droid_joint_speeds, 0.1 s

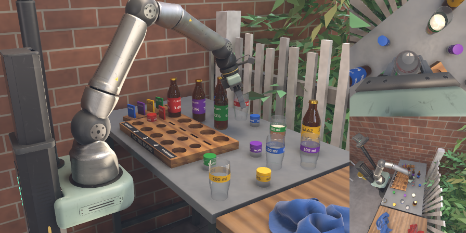R joints -5 26 1 94 -17 45 47, 636 17 133, 30 -17 -94, -50 -86 0, 55. Torso joints 413. Base. Camera -235 -1000 522, 47 83 -32, 86 -50 -3

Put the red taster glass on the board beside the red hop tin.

[-0.26, -0.51, -0.02, 0.69, -0.12, -0.10, 0.35, 0.54, 0.000, 0.000, 0.000, 0.00]
